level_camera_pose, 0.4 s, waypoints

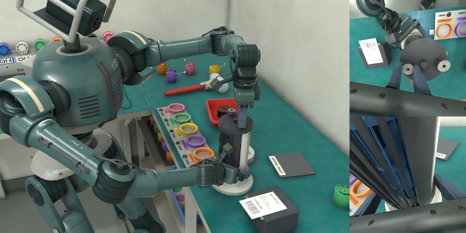R 175 809 1006, 50 47 73, 82 0 -57, 107. L 189 607 976, 1 100 0, 5 0 100, 23. Base. Camera 871, -1 52 86, 100 2 0
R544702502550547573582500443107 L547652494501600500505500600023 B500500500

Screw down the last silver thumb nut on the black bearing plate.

R544702501551547572582500443100 L547652494500600501549499587017
